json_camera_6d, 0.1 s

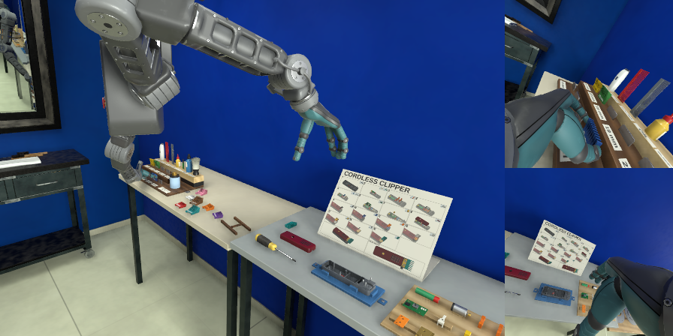R 163 -34 778, -3 95 30, 92 -9 39, 96, tips 15 -12 123, 21 106 124, 4 106 125, -13 107 122. L -609 46 1893, 65 23 73, 69 23 -68, 28, tips 15 -18 124, 15 -76 125, 6 -45 62, -11 -43 56. Base. Camera 1534, 3 -95 -30
{"right": {"position": [0.163, -0.034, 0.778], "rotation": [-0.399, -0.286, 0.871, 0.916, -0.089, 0.390], "gripper": 0.096, "thumb": [0.015, -0.012, 0.123], "index": [0.021, 0.106, 0.124], "middle": [0.004, 0.106, 0.125], "ring": [-0.013, 0.107, 0.122]}, "left": {"position": [-0.609, 0.046, 1.893], "rotation": [0.326, -0.945, 0.010, 0.691, 0.231, -0.685], "gripper": 0.028, "thumb": [0.015, -0.018, 0.124], "index": [0.015, -0.076, 0.125], "middle": [0.006, -0.045, 0.062], "ring": [-0.011, -0.043, 0.056]}, "base": [0.000, 0.000, 0.000]}

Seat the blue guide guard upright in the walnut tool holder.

{"right": {"position": [0.163, -0.034, 0.778], "rotation": [-0.399, -0.286, 0.871, 0.916, -0.089, 0.390], "gripper": 0.096, "thumb": [0.015, -0.012, 0.123], "index": [0.021, 0.106, 0.124], "middle": [0.004, 0.106, 0.125], "ring": [-0.013, 0.107, 0.122]}, "left": {"position": [-0.610, 0.050, 1.894], "rotation": [0.327, -0.945, 0.010, 0.692, 0.232, -0.684], "gripper": 0.013, "thumb": [0.015, -0.028, 0.122], "index": [0.016, -0.067, 0.124], "middle": [0.006, -0.045, 0.062], "ring": [-0.011, -0.043, 0.056]}, "base": [0.000, 0.000, 0.000]}
